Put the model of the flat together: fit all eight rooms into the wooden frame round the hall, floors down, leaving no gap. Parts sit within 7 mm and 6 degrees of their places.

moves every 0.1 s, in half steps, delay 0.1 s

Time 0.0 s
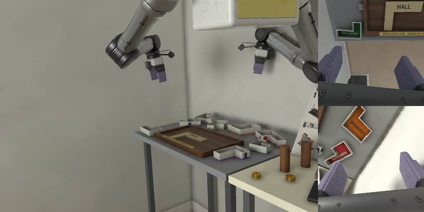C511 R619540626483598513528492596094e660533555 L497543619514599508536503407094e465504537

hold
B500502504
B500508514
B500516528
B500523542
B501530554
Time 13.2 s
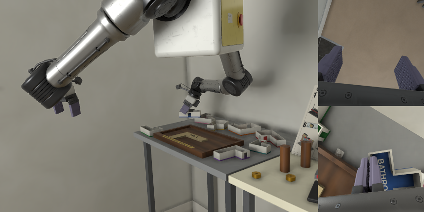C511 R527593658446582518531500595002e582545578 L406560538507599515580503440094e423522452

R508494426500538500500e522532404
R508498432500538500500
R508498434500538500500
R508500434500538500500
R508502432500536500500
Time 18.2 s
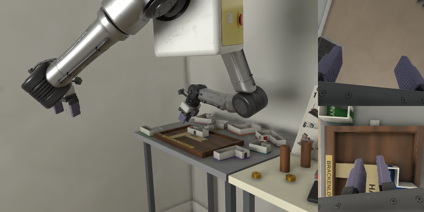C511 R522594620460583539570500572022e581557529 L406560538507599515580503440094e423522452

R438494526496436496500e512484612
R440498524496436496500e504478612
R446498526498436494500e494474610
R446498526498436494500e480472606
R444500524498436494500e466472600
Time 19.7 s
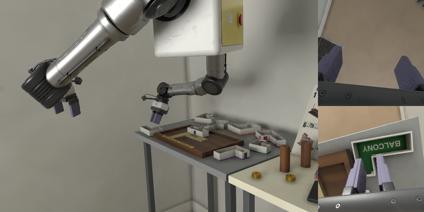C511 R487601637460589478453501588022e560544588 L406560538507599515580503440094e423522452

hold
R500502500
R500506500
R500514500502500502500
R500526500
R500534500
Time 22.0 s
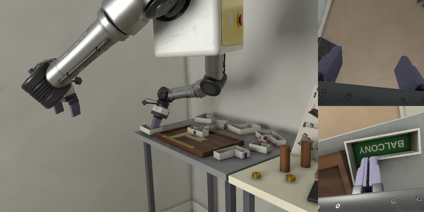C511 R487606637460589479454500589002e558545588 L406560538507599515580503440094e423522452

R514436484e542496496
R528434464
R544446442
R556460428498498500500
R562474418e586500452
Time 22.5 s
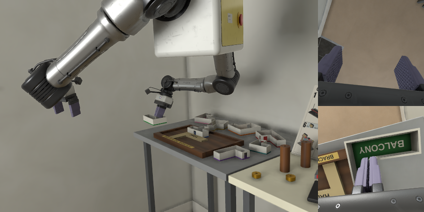C511 R492591630460589480454499589002e572544585 L406560538507599515580503440094e423522452

R564484416498498500500e582500442
R564494414498496500500e578496438
R564498416e576492436
R564500416500498500500e574488434
R566500416500496500500e572484430
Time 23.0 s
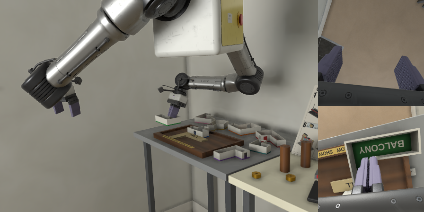C511 R509587608460589478452500587002e594543570 L406560538507599515580503440094e423522452

R564500416
R564500416
R564502416498498500500
R564502416498496500500e558466420
R564502418e552462416
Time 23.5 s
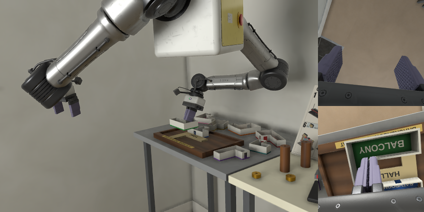C511 R527587585461589477450500586002e612536550 L406560538507599515580503440094e423522452

R564506418500498500500e548458416
R560516422
R552528432500498500500
R534538454
R518544474
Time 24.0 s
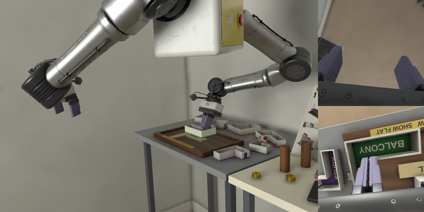C511 R544592563462589477448500585002e624526529 L406560538507599515580503440094e423522452

R508538490
R502524498
R500510502
hold
hold
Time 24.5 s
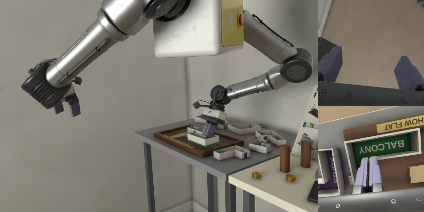C511 R546599561462589476448500585002e624526526 L406560538507599515580503440094e423522452

R500506500
R500510500498498502500
R500514500
R500514502
R500516500
R498516500
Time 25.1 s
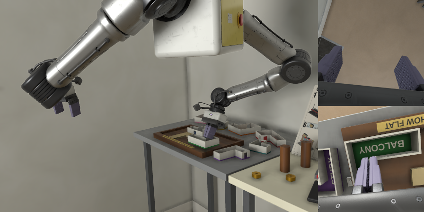C511 R546602561461589475447500585002e623527527 L406560538507599515580503440094e423522452

R500514498e490510492
R500512498e492508490
R500508496e496504496
R498506498
hold
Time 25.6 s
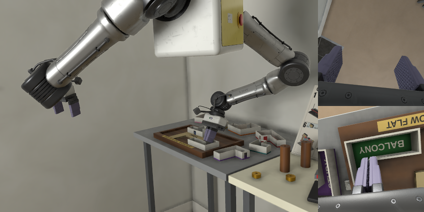C511 R545605560461589475447500585002e621529526 L406560538507599515580503440094e423522452

hold
R500500500
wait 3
R500500498500500500520
hold
hold
R500500500
hold
hold
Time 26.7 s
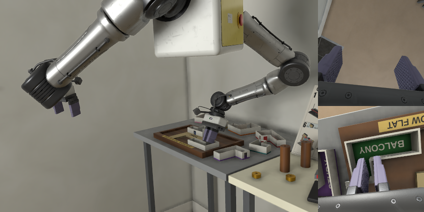C511 R545605560461589475447500585013e621529526 L406560538507599515580503440094e423522452

hold
R500494500
R502484500
R510468504500504500500
R520452508500510498500
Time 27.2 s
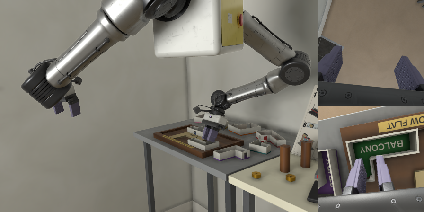C511 R546603560461589476447500585022e622528526 L406560538507599515580503440094e423522452

R540454516502526496500
R560464526502548496500e508470424
R568476532502562496500e474498382
R566486532502566494500e440526368
R562496528500568492500e424536384
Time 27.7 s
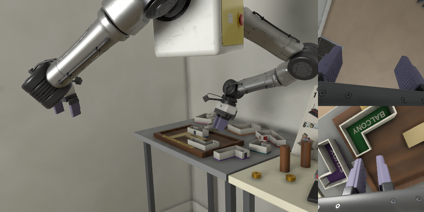C511 R559593566458590492482500598022e624522511 L406560538507599515580503440094e423522452

R562500524500568492500e438526418
R560502526500568492500e454516444
R560502526498568494500e460516460
R558502526498568494500e468510472
R558502524498568494500e482504484
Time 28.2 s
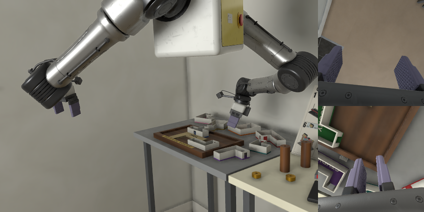C511 R576593573467593515544501590022e609528490 L406560538507599515580503440094e423522452

R560502524496568494500e494500492
R560502524494568494500e498504500
R562502524494566494500e494510504
R564504524496566496500e492512508
R568508524494566496500e488520512
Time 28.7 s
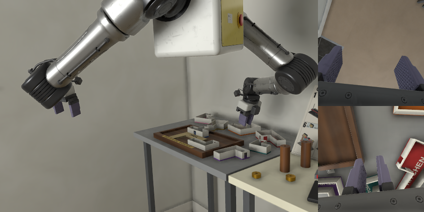C511 R590593579483595526585501552022e607529488 L406560538507599515580503440094e423522452

R570512524494564498500
R562524524496552498500
R554534518496538498500
R534532512498520500500
R514524506
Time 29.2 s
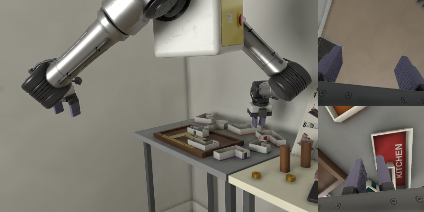C511 R608599586499597526600500501022e603536494 L406560538507599515580503440094e423522452

R504514500
R500506500500500498500
hold
hold
hold
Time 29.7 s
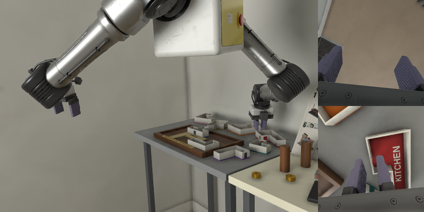C511 R609602586500597526600500500022e603537495 L406560538507599515580503440094e423522452

hold
R498500500
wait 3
R500508502
R498516502500498500500
R498528502
R500536502
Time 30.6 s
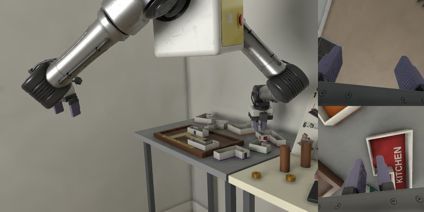C511 R609603586500597526600500501022e602538495 L406560538507599515580503440094e423522452

R500532502
R500522500
hold
hold
R500500500
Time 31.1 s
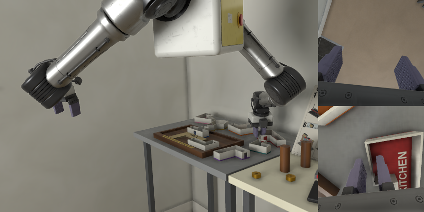C511 R609610586500597526600500501022e601540497 L406560538507599515580503440094e423522452

hold
R500500500500500500478
R500500500
hold
hold
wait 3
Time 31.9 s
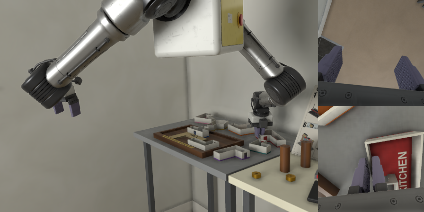C511 R609610587500597526600500501004e601540497 L406560538507599515580503440094e423522452

hold
hold
R500492500
R500482500
R502464500500502500500
R502450504500506500500
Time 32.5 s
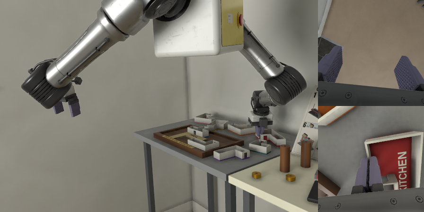C511 R609608586500597526600500501002e601539497 L406560538507599515580503440094e423522452

R508442508500524500500
R514444514500544500500
R514458516500556502500
R514474516500560500500e462536518
R512484512500562500500
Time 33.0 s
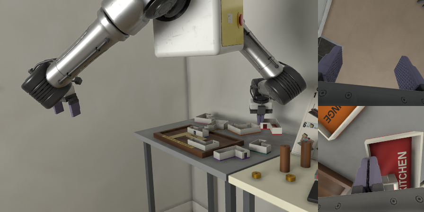C511 R611595589506597525596501473002e600540497 L406560538507599515580503440094e423522452

R510488512500564500500
R512492510500564498500e492514526
R512494512500564498500e524496526
R514496510500562500500e538486526
R512496510500562502500e540486530
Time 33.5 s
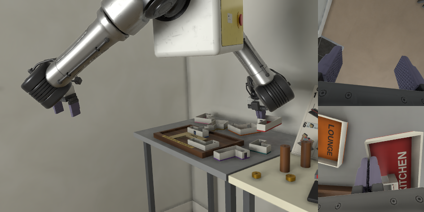C511 R614592592520596517565500424002e595546503 L406560538507599515580503440094e423522452

R510496510498564500500e540484532
R510500510498564500500e538484536
R510502510500562500500e538482536
R512506510500562500500e536482538
R512518512500558500500e530486540
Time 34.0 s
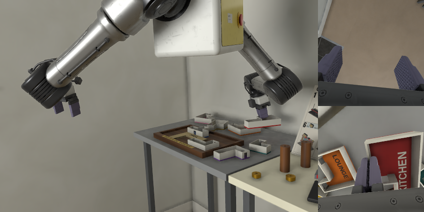C511 R617592595526597503512500401002e605542512 L406560538507599515580503440094e423522452

R510534514500548500500e520492538
R506548508500528500500e514494528
R502552502e504500516
R502540500e496504506
R500524500e494506504
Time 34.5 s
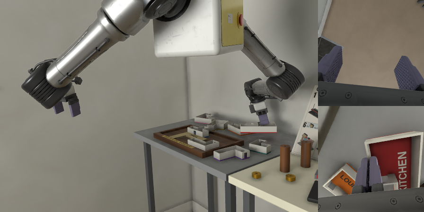C511 R620601597525597494478500403002e610540520 L406560538507599515580503440094e423522452

R500512500e496504502 L500500500
R498504500e498502500
hold
hold
R500504500500502500500e504496502
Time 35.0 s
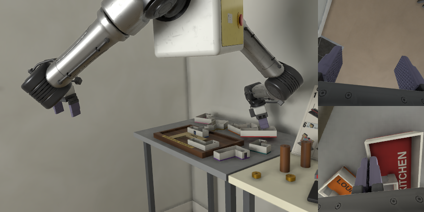C511 R619605597525597494478500402002e609540520 L406560538507599515580503440094e423522452

R500512502e510492506
R500518502e510492510
R500520500e508494508
R500518500e504498506
R502514500
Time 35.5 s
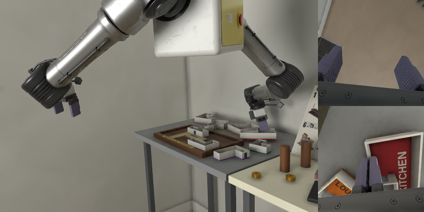C511 R619608597525597494477500403002e611539522 L406560538507599515580503440094e423522452

hold
hold
hold
R500500500500500500520
hold
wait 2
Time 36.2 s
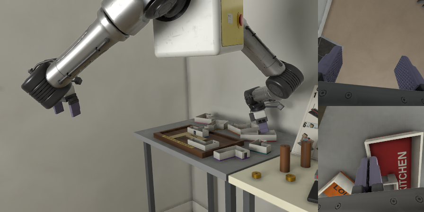C511 R620610597525597494477500403004e611539523 L406560538507599515580503440094e423522452

hold
hold
R500496500
R500486500
R498474500500496500500
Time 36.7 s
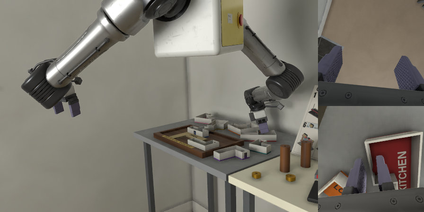C511 R619610597525597494477500403022e611539523 L406560538507599515580503440094e423522452

R496460498500490500500
R492460498500474502500
R488470498500456504500
R486480498500442506500
R486486498500436506500
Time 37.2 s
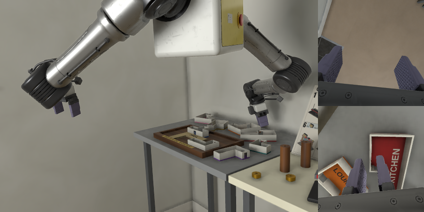C511 R618601597525597499496500400022e616534519 L406560538507599515580503440094e423522452

R486490498498434506500
R486494498498434506500
R486494498498436506500e522470494
R488496496498436506500e500494482
R486498496496434504500e494502482
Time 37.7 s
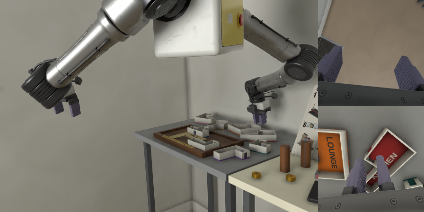C511 R614598596517598510554500416022e625523518 L406560538507599515580503440094e423522452

R486498496496434504500e492506484
R490498498496434504500e488512484
R488500496496434502500e486514486
R488500494494434502500e490510492
R488498496494434500500e498502498
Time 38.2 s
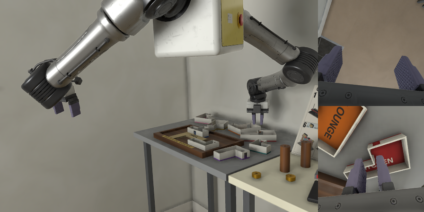C511 R610598595504599513595500468022e622526513 L406560538507599515580503440094e423522452

R490500496494434500500e498502500
R488500496494432500500e496504502
R488500494494434500500e498504502
R490500494494434500500e498506502
R490500494496434498500e504498508
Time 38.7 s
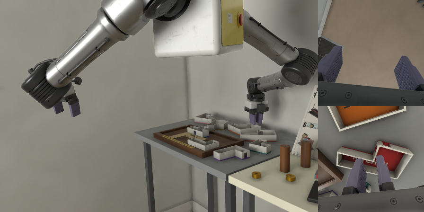C511 R607598594498600509597500523022e621526513 L406560538507599515580503440094e423522452

R488502494496434498500e502498508
R488502494496434496500e504496510
R488504496496434496500e500502508
R490504496496434496500e508496512
R488506494496436496500e514488516
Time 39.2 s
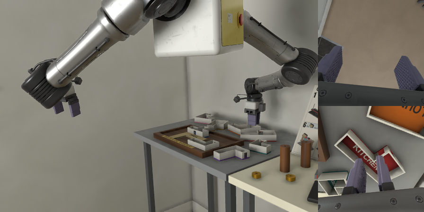C511 R605598593497600503567500575022e622526515 L406560538507599515580503440094e423522452

R490508494498444496500e502498508
R490510496498454496500e496506504
R490516496498468498500
R496516498500484498500
R500512498
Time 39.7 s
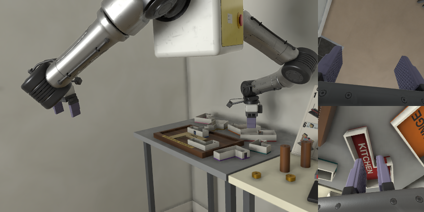C511 R602601591500600500524500597022e623526518 L406560538507599515580503440094e423522452

R498508498500500500500
hold
hold
hold
R500506502
R500516502
